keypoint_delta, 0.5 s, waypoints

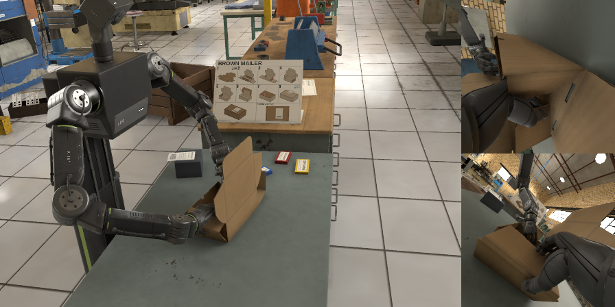R -127 823 1225, 25 84 49, 38 -55 75, 58, tips 13 4 105, 18 74 105, 4 74 105, -11 75 102, -23 76 91. L -21 877 1424, 65 72 -23, 43 -10 90, 0, tips 15 -32 104, 17 -42 105, 4 -38 103, -10 -35 100, -23 -40 92. Base. Camera 900, -3 43 90, 100 6 0

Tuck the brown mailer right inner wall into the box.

R517488534484505471482530476t500500500i500500500m500500501r500500500l500500500 L500504501501499498500499498t502469483i498523487m501509494r500500500 B500500500
